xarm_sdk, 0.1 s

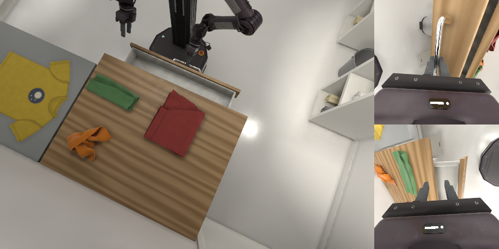R 376 -93 983, 49 -2 -87, -87 3 -49, 40. L 306 231 763, 77 1 -64, 64 1 77, 12. Base. Camera 870 490 2011, -18 -8 -98, -43 90 0
right.set_servo_cartesian([376.2, -93.4, 983.5, -150.8, -0.1, -92.1])
right.set_gripper_position(307)
left.set_servo_cartesian([306.4, 230.5, 762.5, 129.5, 0.1, 90.5])
left.set_gripper_position(91)
base.move(0.0, 0.0, 0.0)

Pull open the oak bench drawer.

right.set_servo_cartesian([376.7, -93.4, 983.2, -150.8, -0.1, -92.1])
left.set_servo_cartesian([304.5, 230.1, 761.0, 130.0, 0.0, 90.5])
left.set_gripper_position(0)
